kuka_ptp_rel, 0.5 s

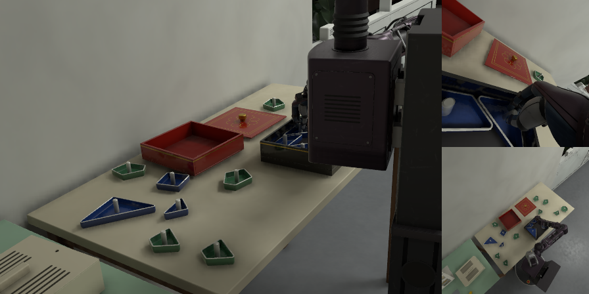R joints 84 111 -114 119 35 -46 77, 296 -505 57, 2 0 -100, 75 -66 2, 5, tips 12 30 105, 20 47 105, 5 48 106, -8 35 50, -18 34 45. Torso joints 648. Base. Camera -145 999 673, 40 -83 -40, -91 -40 -8

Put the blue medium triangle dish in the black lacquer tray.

PTP_REL {A1 0.04, A2 -0.38, A3 -0.74, A4 -0.50, A5 -0.65, A6 0.51, A7 0.65}
GRIP(12.5)
SET_thumb({thumb_x -1.5, thumb_y -12.1, thumb_z 2.4})
SET_index({index_x 1.2, index_y 9.0, index_z 1.9})
SET_middle({middle_x 0.1, middle_y 7.6, middle_z 1.5})
